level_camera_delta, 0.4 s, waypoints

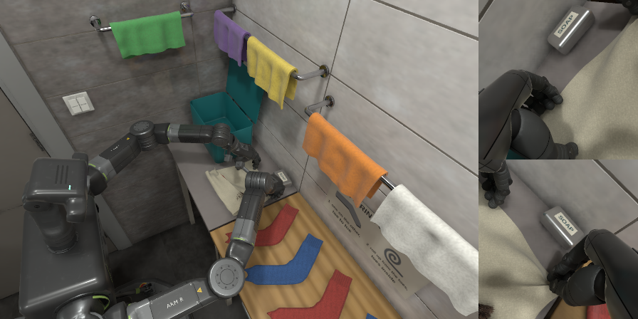R 109 876 643, -8 99 8, 72 0 70, 0, tips 12 43 124, 20 52 126, 4 55 124, -13 48 121, -27 50 110. L 32 898 799, -1 100 5, -99 -1 -12, 55, tips 15 -11 124, 21 -82 125, 4 -82 125, -13 -82 122, -28 -84 109. Base. Camera 1755, 0 73 69, 100 0 0

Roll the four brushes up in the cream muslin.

R500500500t505519492i500487494m500497499r500499500l500499500 L500503500500500500501t500500500i500500500m500499500r500500500l500500500
